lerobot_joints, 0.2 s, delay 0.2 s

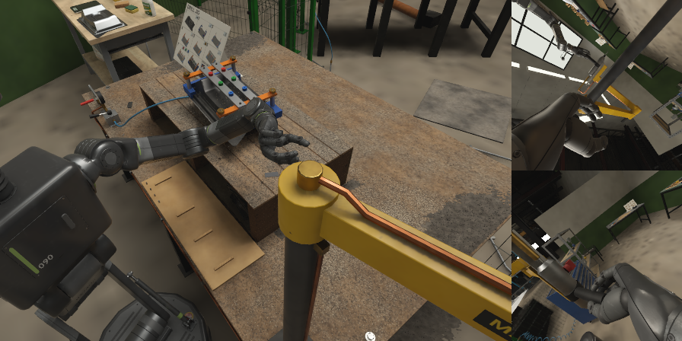R joints 95 62 -75 118 -144 63 -36, 566 -223 564, 73 61 -30, 64 -77 0, 19, tips 15 32 124, 22 65 125, 3 66 125, -12 61 122, -28 63 109. L joints 17 58 20 96 132 -53 -151, 500 422 556, 96 -13 26, 13 99 0, 35, tips 15 -22 125, 24 -72 126, 6 -72 126, -10 -40 66, -22 -39 60. Torso joints 380. Base. Camera 706 -113 1090, -36 59 -73, 88 47 -5
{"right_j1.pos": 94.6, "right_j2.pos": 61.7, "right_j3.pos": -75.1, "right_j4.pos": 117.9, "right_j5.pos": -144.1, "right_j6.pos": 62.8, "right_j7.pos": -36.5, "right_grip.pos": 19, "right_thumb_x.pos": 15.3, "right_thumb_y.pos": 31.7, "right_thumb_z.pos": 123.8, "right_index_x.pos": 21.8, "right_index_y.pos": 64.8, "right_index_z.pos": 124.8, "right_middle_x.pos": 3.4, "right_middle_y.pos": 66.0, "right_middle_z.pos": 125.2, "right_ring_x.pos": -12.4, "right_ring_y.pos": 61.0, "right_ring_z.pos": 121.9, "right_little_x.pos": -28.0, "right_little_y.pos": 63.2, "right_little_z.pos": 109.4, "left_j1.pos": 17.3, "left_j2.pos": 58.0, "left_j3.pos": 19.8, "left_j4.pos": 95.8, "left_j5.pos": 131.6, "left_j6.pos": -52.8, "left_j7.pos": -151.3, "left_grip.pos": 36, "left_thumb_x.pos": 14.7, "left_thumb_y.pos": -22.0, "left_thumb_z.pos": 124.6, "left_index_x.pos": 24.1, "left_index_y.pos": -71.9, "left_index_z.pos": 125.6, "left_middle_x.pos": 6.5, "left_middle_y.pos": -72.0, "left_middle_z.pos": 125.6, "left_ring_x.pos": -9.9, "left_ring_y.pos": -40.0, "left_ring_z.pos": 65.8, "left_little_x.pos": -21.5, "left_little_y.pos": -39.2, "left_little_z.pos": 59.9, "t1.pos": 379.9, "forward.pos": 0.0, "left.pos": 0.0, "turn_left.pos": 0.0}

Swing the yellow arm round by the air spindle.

{"right_j1.pos": 94.6, "right_j2.pos": 61.7, "right_j3.pos": -75.1, "right_j4.pos": 117.8, "right_j5.pos": -143.9, "right_j6.pos": 62.6, "right_j7.pos": -36.6, "right_grip.pos": 3, "right_thumb_x.pos": 17.0, "right_thumb_y.pos": 52.5, "right_thumb_z.pos": 115.8, "right_index_x.pos": 20.7, "right_index_y.pos": 54.4, "right_index_z.pos": 121.6, "right_middle_x.pos": 4.4, "right_middle_y.pos": 57.9, "right_middle_z.pos": 122.2, "right_ring_x.pos": -12.3, "right_ring_y.pos": 61.1, "right_ring_z.pos": 121.9, "right_little_x.pos": -28.0, "right_little_y.pos": 63.3, "right_little_z.pos": 109.4, "left_j1.pos": 17.4, "left_j2.pos": 58.0, "left_j3.pos": 19.6, "left_j4.pos": 95.7, "left_j5.pos": 131.6, "left_j6.pos": -52.9, "left_j7.pos": -151.3, "left_grip.pos": 36, "left_thumb_x.pos": 14.8, "left_thumb_y.pos": -22.0, "left_thumb_z.pos": 124.7, "left_index_x.pos": 24.0, "left_index_y.pos": -72.0, "left_index_z.pos": 125.5, "left_middle_x.pos": 6.5, "left_middle_y.pos": -72.0, "left_middle_z.pos": 125.6, "left_ring_x.pos": -9.9, "left_ring_y.pos": -39.9, "left_ring_z.pos": 65.8, "left_little_x.pos": -21.4, "left_little_y.pos": -39.2, "left_little_z.pos": 59.9, "t1.pos": 379.9, "forward.pos": 7.5, "left.pos": -5.2, "turn_left.pos": 0.5}
